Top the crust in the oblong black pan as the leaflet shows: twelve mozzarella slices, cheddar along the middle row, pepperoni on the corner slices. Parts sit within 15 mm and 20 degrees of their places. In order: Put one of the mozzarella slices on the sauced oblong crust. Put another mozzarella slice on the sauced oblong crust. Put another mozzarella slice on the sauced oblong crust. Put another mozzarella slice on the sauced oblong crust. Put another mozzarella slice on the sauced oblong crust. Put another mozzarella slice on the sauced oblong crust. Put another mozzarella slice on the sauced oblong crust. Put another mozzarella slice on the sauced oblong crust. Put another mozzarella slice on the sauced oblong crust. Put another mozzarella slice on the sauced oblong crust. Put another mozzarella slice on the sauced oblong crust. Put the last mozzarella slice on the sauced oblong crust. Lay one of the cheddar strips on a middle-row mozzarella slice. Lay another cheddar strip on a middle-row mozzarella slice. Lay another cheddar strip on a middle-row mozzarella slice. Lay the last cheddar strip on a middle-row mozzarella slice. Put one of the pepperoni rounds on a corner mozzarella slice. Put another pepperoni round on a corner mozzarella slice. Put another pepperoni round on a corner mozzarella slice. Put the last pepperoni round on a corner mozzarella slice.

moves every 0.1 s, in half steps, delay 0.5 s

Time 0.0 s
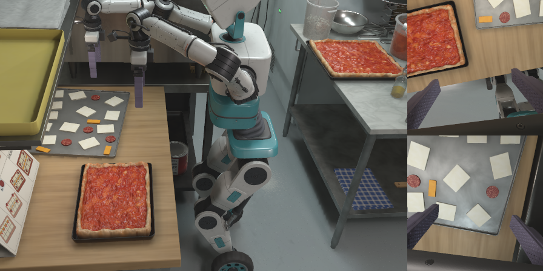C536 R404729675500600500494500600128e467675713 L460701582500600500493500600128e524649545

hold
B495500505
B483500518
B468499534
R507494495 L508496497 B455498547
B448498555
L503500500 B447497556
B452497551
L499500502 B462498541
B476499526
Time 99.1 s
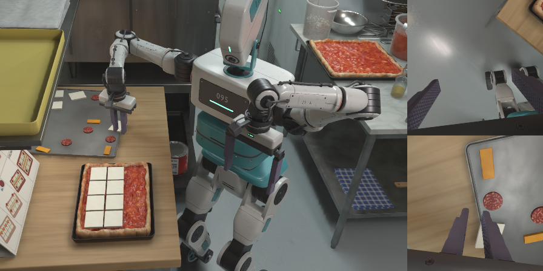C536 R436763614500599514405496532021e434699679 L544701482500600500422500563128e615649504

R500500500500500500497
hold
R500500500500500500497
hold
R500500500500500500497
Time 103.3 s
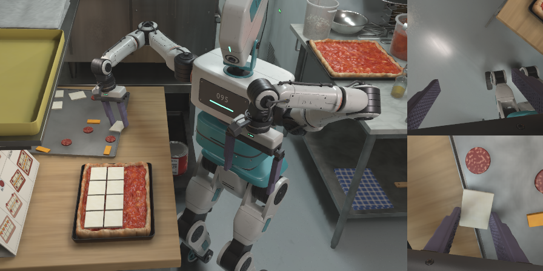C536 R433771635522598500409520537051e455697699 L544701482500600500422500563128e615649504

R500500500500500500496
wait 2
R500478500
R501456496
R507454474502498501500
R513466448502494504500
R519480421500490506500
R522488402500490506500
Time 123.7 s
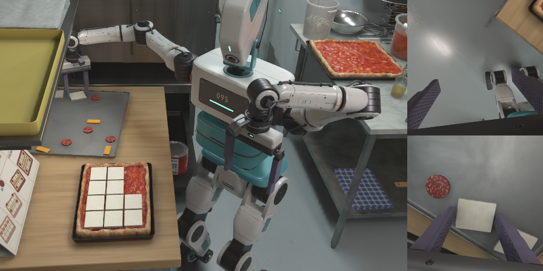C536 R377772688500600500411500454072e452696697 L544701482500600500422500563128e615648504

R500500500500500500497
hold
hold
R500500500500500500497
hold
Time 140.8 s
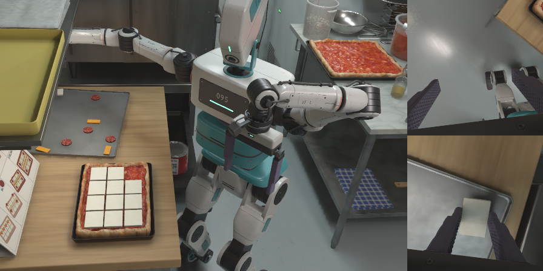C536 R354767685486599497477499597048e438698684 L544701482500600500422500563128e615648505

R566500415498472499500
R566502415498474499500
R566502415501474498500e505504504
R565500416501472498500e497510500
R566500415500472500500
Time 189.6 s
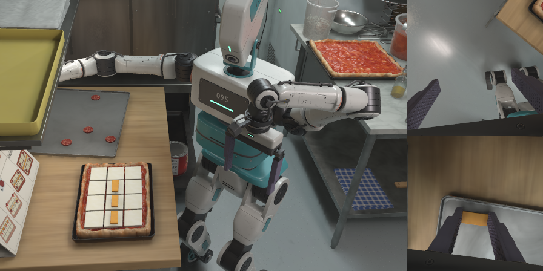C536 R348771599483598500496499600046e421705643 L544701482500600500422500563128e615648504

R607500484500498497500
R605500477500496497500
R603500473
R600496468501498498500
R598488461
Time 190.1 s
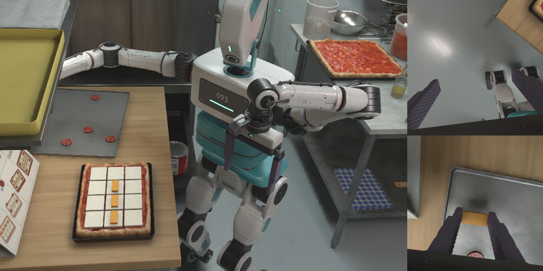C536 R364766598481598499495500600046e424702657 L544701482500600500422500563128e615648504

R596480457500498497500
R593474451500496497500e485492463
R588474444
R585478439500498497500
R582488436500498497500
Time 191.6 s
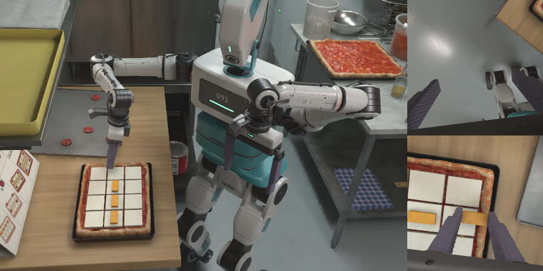C536 R437759559482598499489499599046e420702628 L544701482500600500422500563128e615648505

R500508500
R500514500500498500512
R499512502
R499508502
hold
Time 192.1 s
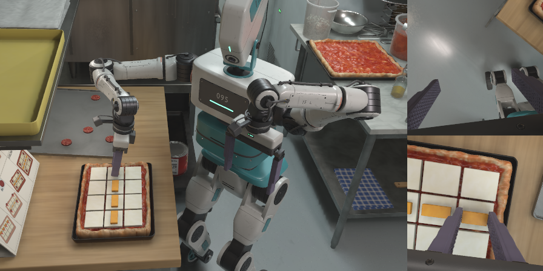C536 R441761554482598498488500599046e421703622 L544701482500600500422500563128e615648505

hold
hold
R500484500
R499470504
R493474529501502498500
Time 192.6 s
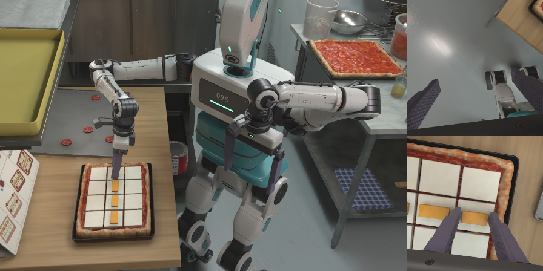C536 R441764554482598498487500599058e421704623 L544701482500600500422500563128e615648505

R485484556500504497495
R477492581500506497500
R475498595501506498500
R474500600501506498500
R474500600501506498500
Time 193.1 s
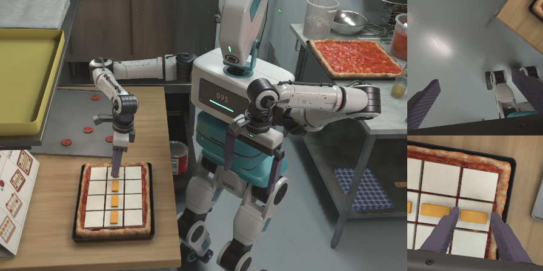C536 R440760555482598498487500599058e421703623 L544701482500600500422500563128e615648505

R474500600501506498500
R474506600503504497500
R473516598503504497500
R474524594501506498500
R480526578501506498500
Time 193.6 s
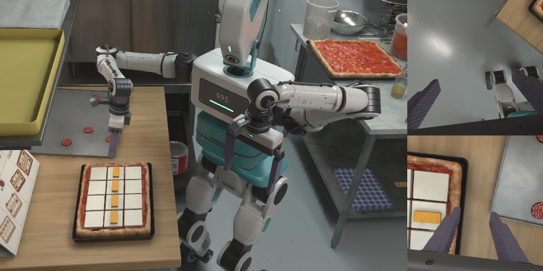C536 R434758579484599498493501600053e421702648 L544701482500600500422500563128e615648504

R484524558
R490522536
R494516519500502500500
R498508509
hold
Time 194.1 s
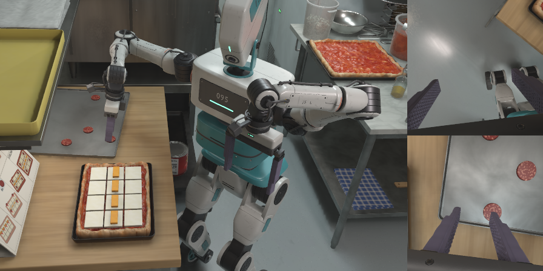C536 R427762605486599499497501600053e434699679 L544701482500600500422500563128e615649504

hold
hold
R500514500502500501497
R500526500502500501496
R500528500
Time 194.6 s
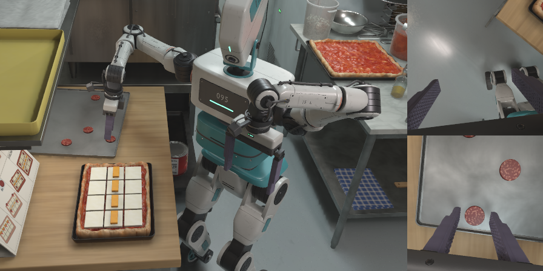C536 R425766613486599499499500600053e441697688 L544701482500600500422500563128e615648504

R500522500
R500514500500500500497
R500506500
R500502500500500500497
hold
R500500500500500500497
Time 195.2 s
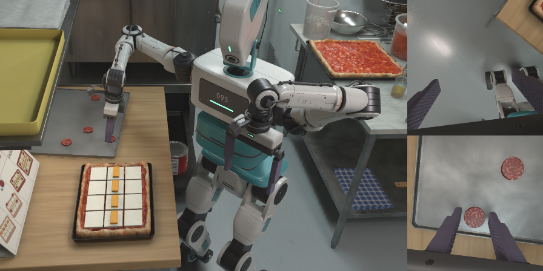C536 R425771613486599500499499600049e441697687 L544701482500600500422500563128e615648505

hold
R500500500500500500497
hold
hold
hold
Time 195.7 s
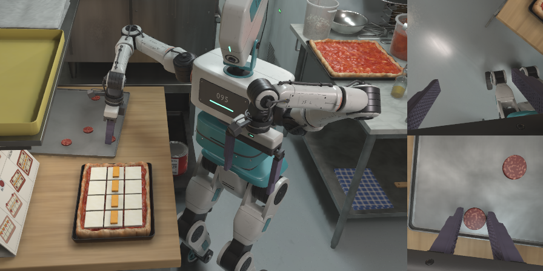C536 R425773613486599500499499600043e440697687 L544701482500600500422500563128e615648505

R498500499500500500497
R498500499500500500496
R500500500500500500508
hold
R500500500500500500508
hold
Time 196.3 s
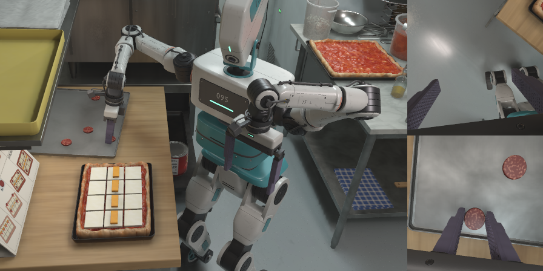C536 R425773613486599500499499600037e440697687 L544701482500600500422500563128e615648505

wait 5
R500484500
R500468497
R503458481
R503454460
R503456433500498500500
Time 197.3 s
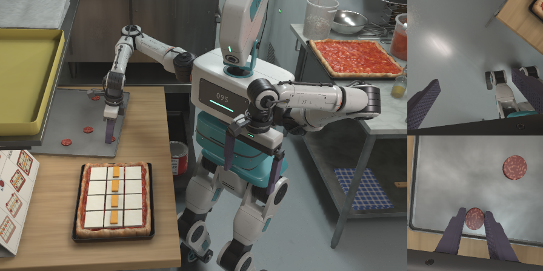C536 R425773612486599500499499600034e440697687 L544701482500600500422500563128e615648505

R504464413500496500500
R508476403e439510396
R507488397500498500500e449502394
R504496398499496502500e463504391
R506500399
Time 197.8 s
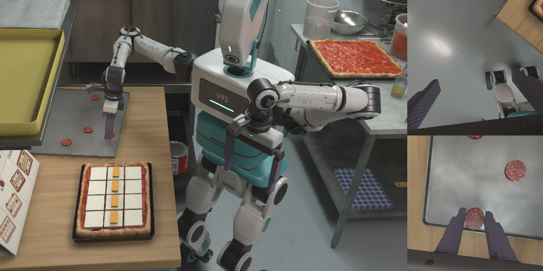C536 R426764608486599500499500600034e437698683 L544701482500600500422500563128e615648505

R509500399497496500500
R506500399
R506500399
R507500397500496500500
R507500397
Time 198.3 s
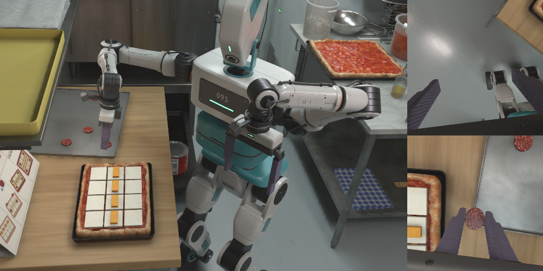C536 R427758582486599501496499600034e423701655 L544701482500600500422500563128e615648504

R506500399497496500500e517494411
R504500398e522488413
R504498398496496502500
R504500398
R504500398
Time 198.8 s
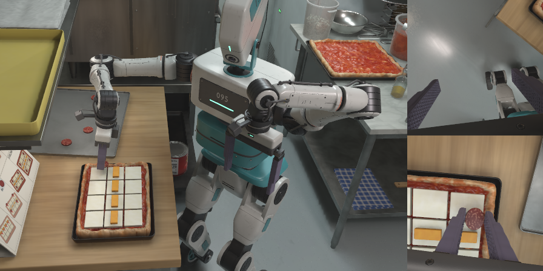C536 R429758554486599501493498600034e420703625 L544701482500600500422500563128e615648504

R504502398499496502500
R505502400
R503506415
R501510435496498502500
R499512459
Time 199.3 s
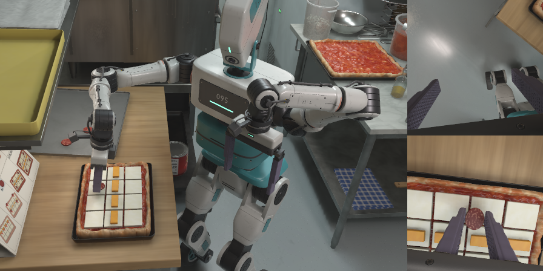C536 R431758526487599500490499600034e428701599 L544701482500600500422500563128e614649505

R498512477
R498508490499498502500
hold
hold
hold
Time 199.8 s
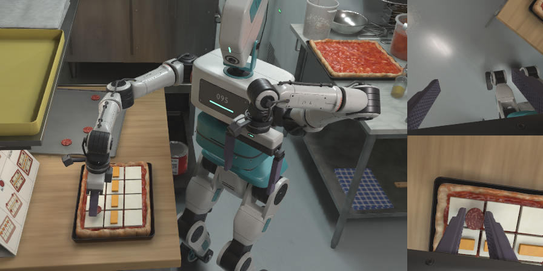C536 R432760502487599500488499599034e445700577 L544701482500600500422500563128e614649505

R500508500
R500514500498500499511
R500514500
R499508502
R500504500
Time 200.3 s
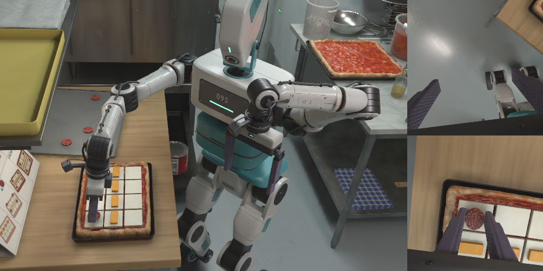C536 R432761499486599499487500599034e448700574 L544701482500600500422500563128e614649505

hold
hold
hold
R500484500
R500470506
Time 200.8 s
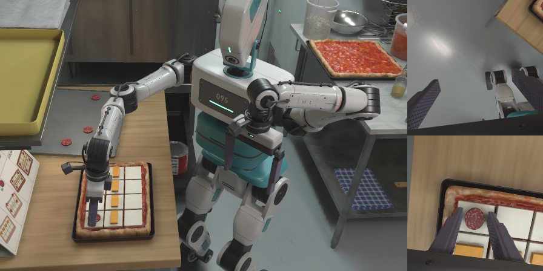C536 R432764499486599498487500599045e447702575 L544701482500600500422500563128e614649505

R501472530500498500500
R500482558500494500507e439492558
R494492585501492498500
R493498600501490498500
R489502604501490498500
R485500606503490500500
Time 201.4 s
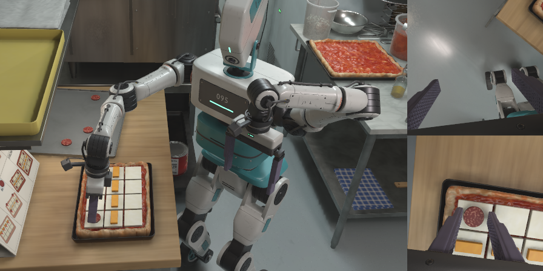C536 R432760500486599498487500599045e447700575 L544701482500600500422500563128e614649505

R480500605503490500500
R477500602501492498500
R470502601503492497500e473498604
R466502600503490497500
R461500599503490500500
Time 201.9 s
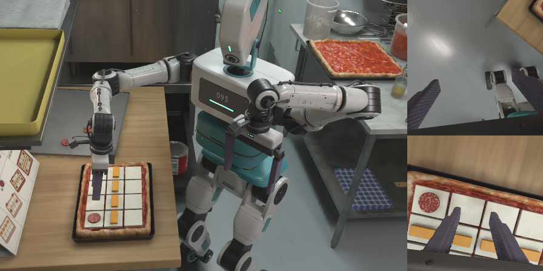C536 R430758524486599496478501598052e429701598 L544701482500600500422500563128e615648504

R458502596503490500500
R452500591501490498500
R448500590501490498500
R444500589502490501500
R441500586502490501500
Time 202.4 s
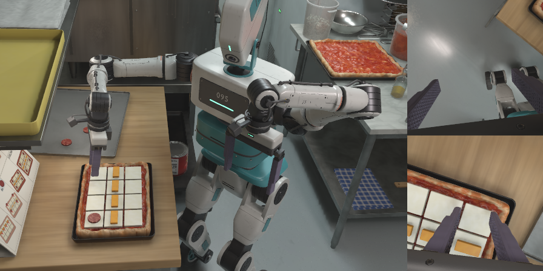C536 R423758552487599495469501595052e420702626 L544701482500600500422500563128e615648504

R436502582501490498500
R433506577501490498500
R430514574502492501500
R432524568502492501500
R443528556502492501500
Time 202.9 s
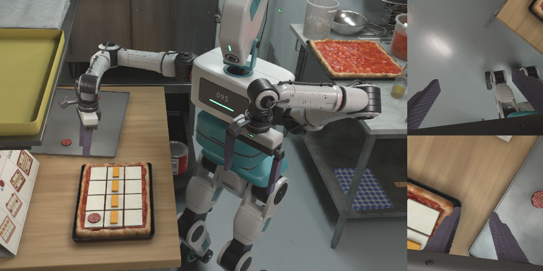C536 R409758577487599494460500592052e422702653 L544701482500600500422500563128e615648504

R455526543500494500500
R469520526500496500500
R484514512
R493508505500498503500
hold
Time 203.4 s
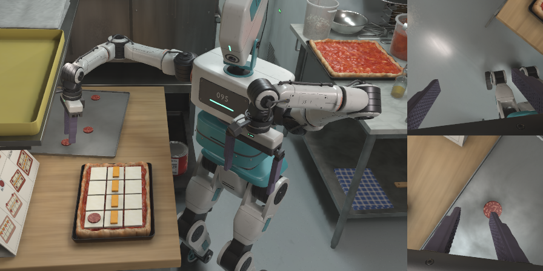C536 R390762598488599494452500588052e429701670 L544701482500600500422500563128e615648504

hold
hold
R501514498500500500497
R500526500500500500496
R500528500
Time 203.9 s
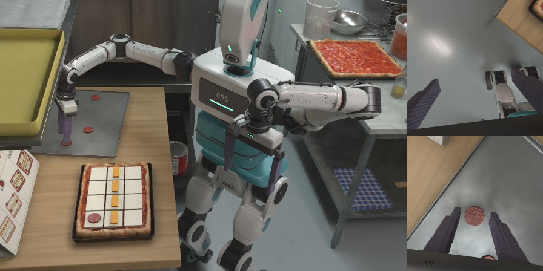C536 R385766603488599493449500586052e430701673 L544701482500600500422500563128e615648504

R500522500
R500514500500500500497
R500508500
R500502500500500500497
R500500500
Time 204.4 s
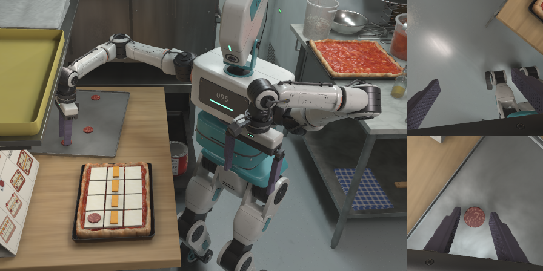C536 R385770603488599493449500586051e430701673 L544701482500600500422500563128e615648504

R498500499500500500497
hold
R500500500
R500500500500500500497
hold
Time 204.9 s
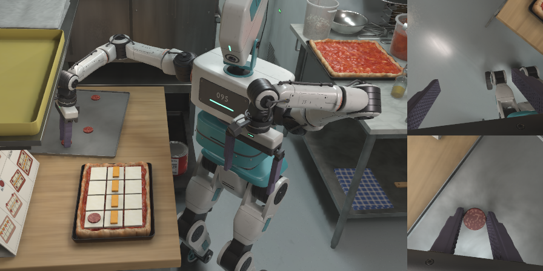C536 R385773603488599493449500586042e430701673 L544701482500600500422500563128e615648504

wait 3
R500500500500500500497
R500500500500500500496
R500500500500500500509
R500500500500500500497
R500500500500500500496
R500500500500500500509
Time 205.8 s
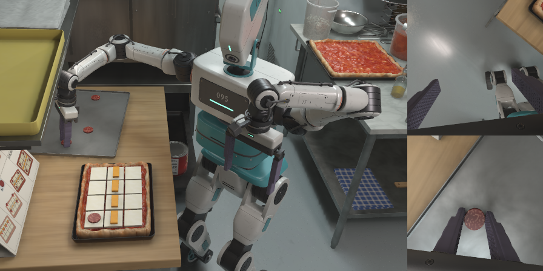C536 R385773603488599493449500586037e430701672 L544701482500600500422500563128e615648504

hold
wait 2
R500500500500500500497
hold
hold
R500500500500500500509
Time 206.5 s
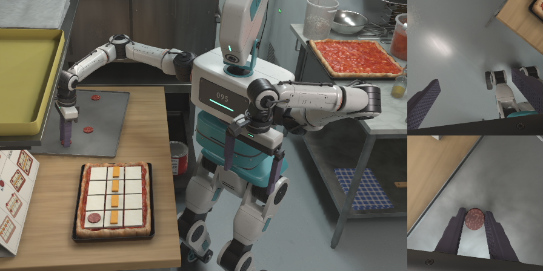C536 R385773603488599493449500586034e430701672 L544701482500600500422500563128e615648504

hold
R500500500500500500497
hold
hold
R500500500500500500509
hold
R500500500500500500497
R500500500500500500496
R500500500500500500509
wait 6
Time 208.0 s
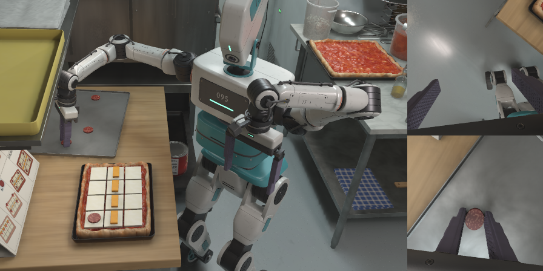C536 R385773603488599493449500586033e430701672 L544701482500600500422500563128e615648504

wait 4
R500484500
R503468500
R516458490
R535454478500498500500
R554456462500496500500
R570466450501496498500
R574476440501496498500e482498466 Le499500502
R572486433500494497500e479498458
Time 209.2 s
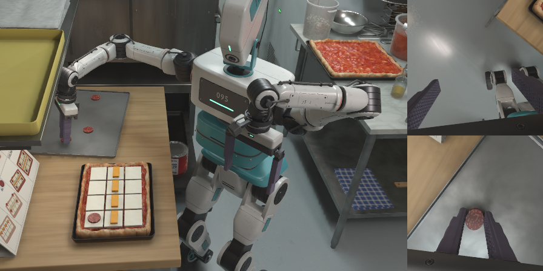C536 R385768602488599493449500586032e430701673 L544701482500600500422500563128e615648504

R567492429498494499500e478502449
R564498426500496500500e476502436
R560500419500496500500
R557502417500494497500
R549502413498494499500
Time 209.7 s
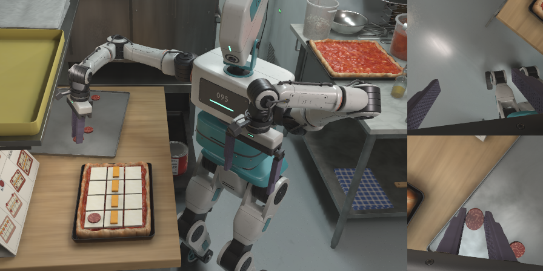C536 R402759589488599493446499584032e428700668 L544701482500600500422500563128e615648505

R544504413
R533508425500496500500
R523510443
R513512464497498500500
R507512480497498500500
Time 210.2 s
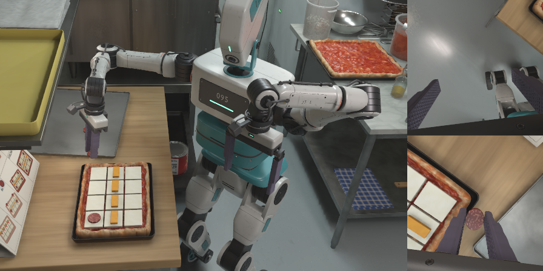C536 R419758568489599493442500582032e421701649 L544701482500600500422500563128e615648505

R504508493
hold
hold
hold
R498506499
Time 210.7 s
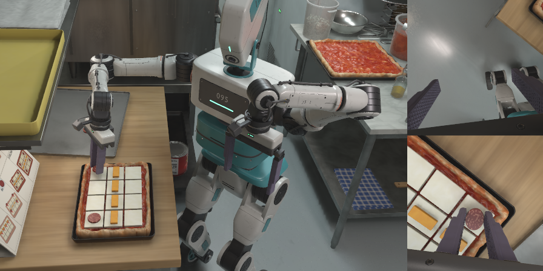C536 R425761552489599492440500580032e420703631 L544701482500600500422500563128e615648505

R497512500500500500513
R499512502
R500508500
hold
R500502500
hold
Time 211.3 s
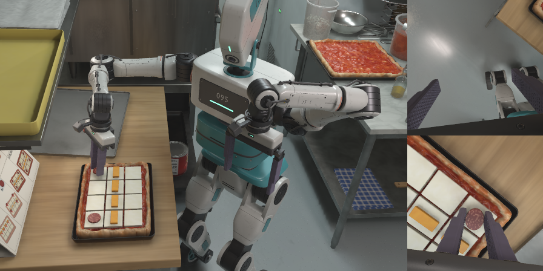C536 R426762551489599492440500580032e420704630 L544701482500600500422500563128e615648505

hold
hold
hold
hold
R500484500
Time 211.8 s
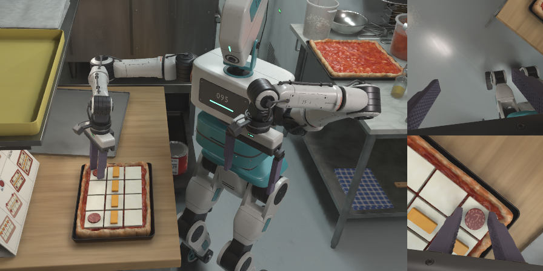C536 R426764551489599492440500580045e420705630 L544701482500600500422500563128e615648505

R499470504
R491472529501502498500
R481482561503504497507
R472492587503504497500
R469498600504504495500e509488596
R466500603504504495500
R466500603502504494500
R466502606504504495500
